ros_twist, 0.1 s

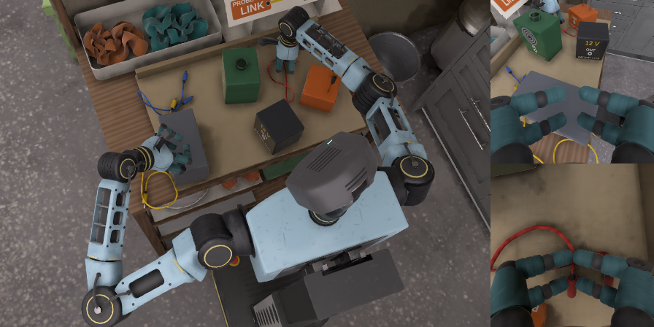R 610 -163 894, 1 0 -100, 94 -34 0, 0, tips 19 -6 109, 19 8 109, -19 11 108, -19 -12 108. L 358 227 1074, 27 -74 -61, -94 -34 0, 12, tips 19 14 109, 19 -14 109, -19 -14 109, -19 13 109. Base. Camera -107 299 2285, 29 -16 -94, -31 -95 7

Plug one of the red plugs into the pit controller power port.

right_twist: {linear: {x: -0.003, y: 0.001, z: 0.077}, angular: {x: 0.00, y: 0.00, z: 0.00}}
right_gripper: {position: 0.001}
right_thumb: {thumb_x: 0.000, thumb_y: 0.000, thumb_z: 0.000}
right_index: {index_x: 0.000, index_y: 0.000, index_z: 0.000}
right_middle: {middle_x: 0.000, middle_y: 0.000, middle_z: 0.000}
right_ring: {ring_x: 0.000, ring_y: 0.000, ring_z: 0.000}
left_twist: {linear: {x: 0.000, y: 0.000, z: 0.000}, angular: {x: 0.00, y: 0.00, z: 0.00}}
left_gripper: {position: 0.012}
left_thumb: {thumb_x: 0.000, thumb_y: 0.000, thumb_z: 0.000}
left_index: {index_x: 0.000, index_y: 0.000, index_z: 0.000}
left_middle: {middle_x: 0.000, middle_y: 0.000, middle_z: 0.000}
left_ring: {ring_x: 0.000, ring_y: 0.000, ring_z: 0.000}
cmd_vel: {linear: {x: 0.000, y: 0.000}, angular: {z: 0.00}}
